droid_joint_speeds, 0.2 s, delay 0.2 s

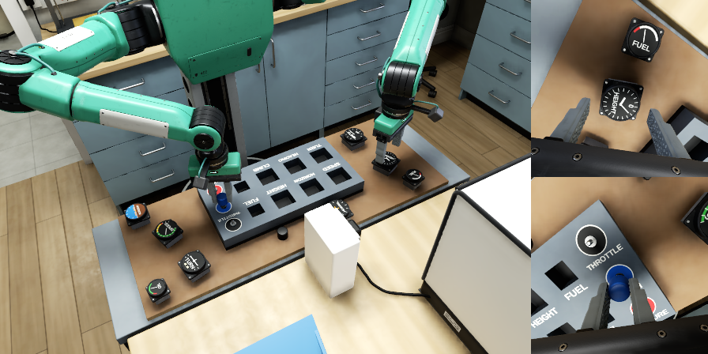R joints 108 41 -117 108 -81 72 -93, 558 -198 87, -1 0 -100, -42 -91 0, 24. L joints 103 43 -114 97 -82 74 -106, 615 241 79, 0 0 -100, 38 -92 0, 72. Torso joints 623. Base. Camera 1215 -343 810, -65 26 -71, 44 90 -7

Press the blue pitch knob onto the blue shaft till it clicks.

[-0.04, 0.00, -0.01, 0.01, -0.04, -0.03, 0.02, 1.00, 0.00, 0.00, 0.00, 0.01, 0.00, 0.00, 0.00, 0.35, 0.000, 0.000, 0.000, 0.00]
